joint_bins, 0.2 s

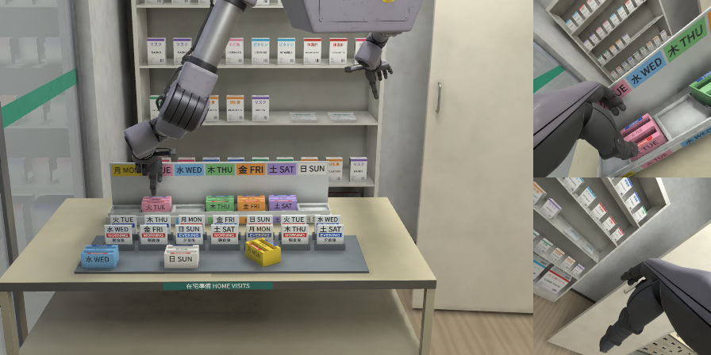R joints 65 13 7 124 25 -123, 768 -443 308, 25 -39 -89, 82 -40 41, 96, tips 15 -12 123, 26 105 124, 5 106 125, -16 106 122, -40 102 103. L joints -15 27 88 49 -28 -29, 406 411 119, 19 -4 -98, -95 23 -19, 60, tips 15 -9 124, 24 -84 125, 5 -84 125, -11 -40 65, -27 -38 58. Torso joints 805. Base. Camera -1412 593 700, 92 -26 -30, -27 -96 0

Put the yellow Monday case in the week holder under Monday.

129 128 127 126 128 130 255 128 128 128 128 128 128 128 128 128 128 128 128 128 128 128 121 128 135 128 129 127 171 128 130 128 128 126 128 128 126 128 128 128 128 128 128 129 128 128 128 128
